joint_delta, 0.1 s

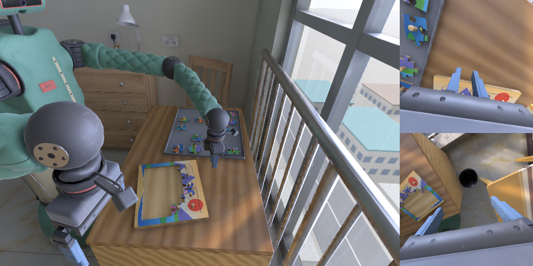R joints 107 63 -95 81 -84 101 -162, 828 -595 325, 0 0 -100, 0 -100 0, 110. L joints 86 11 -92 66 -93 86 -100, 935 -81 71, 0 -1 -100, 42 -91 0, 25. Torso joints 562. Base. Camera 1053 -779 702, -21 80 -56, 96 26 2

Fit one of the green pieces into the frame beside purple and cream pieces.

L499540501496499500572500 B500500500
